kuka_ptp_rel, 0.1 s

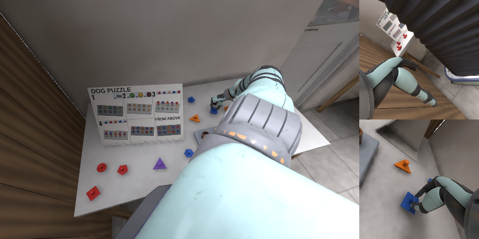R joints 4 78 -68 43 1 55 46, 205 -679 803, 0 0 -100, 96 29 0, 5, tips 13 25 104, 13 49 105, 5 37 57. L joints -56 59 -10 121 92 -26 -67, 67 329 815, 0 0 -100, -62 79 0, 81, tips 13 10 103, 18 -89 104, 3 -90 105. Torso joints 353. Base. Head -55 52. Camera 48 -63 1475, 33 -50 -80, -82 -57 2

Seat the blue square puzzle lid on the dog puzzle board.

R: PTP_REL {A1 -2.33, A2 3.42, A3 1.06, A4 5.34, A5 0.64, A6 -0.32, A7 -2.79}
R: GRIP(0.0)
L: PTP_REL {A1 -0.02, A2 -0.01, A3 0.01, A4 -0.01, A5 0.06, A6 0.01, A7 -0.09}
